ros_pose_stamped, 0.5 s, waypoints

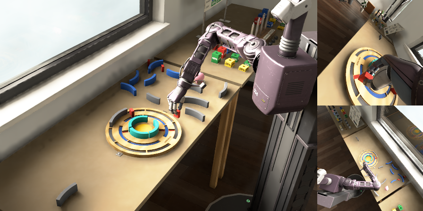R 378 -230 907, -1 0 -100, 86 51 -1, 9, tips 12 27 104, 19 48 105, 6 49 105, -8 35 48, -17 32 45. Base. Camera 798 1035 1847, -21 -80 -56, -97 23 3
pose: {position: {x: 0.3778, y: -0.2302, z: 0.9070}, orientation: {x: -0.494, y: -0.869, z: 0.003, w: 0.001}}
gripper: {position: 0.0092}
thumb: {thumb_x: 0.0125, thumb_y: 0.0267, thumb_z: 0.1043}
index: {index_x: 0.0194, index_y: 0.0480, index_z: 0.1054}
middle: {middle_x: 0.0059, middle_y: 0.0490, middle_z: 0.1049}
ring: {ring_x: -0.0079, ring_y: 0.0347, ring_z: 0.0480}
little: {little_x: -0.0170, little_y: 0.0320, little_z: 0.0454}
base: {forward: 0.0000, left: 0.0000, turn_left: 0.000}

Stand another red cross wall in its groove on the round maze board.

pose: {position: {x: 0.4426, y: -0.2192, z: 0.8982}, orientation: {x: -0.225, y: -0.974, z: 0.001, w: -0.001}}
gripper: {position: 0.0000}
thumb: {thumb_x: 0.0142, thumb_y: 0.0410, thumb_z: 0.0998}
index: {index_x: 0.0189, index_y: 0.0410, index_z: 0.1027}
middle: {middle_x: 0.0051, middle_y: 0.0430, middle_z: 0.1023}
ring: {ring_x: -0.0081, ring_y: 0.0344, ring_z: 0.0482}
little: {little_x: -0.0165, little_y: 0.0320, little_z: 0.0457}
base: {forward: -0.0002, left: -0.0001, turn_left: 0.000}
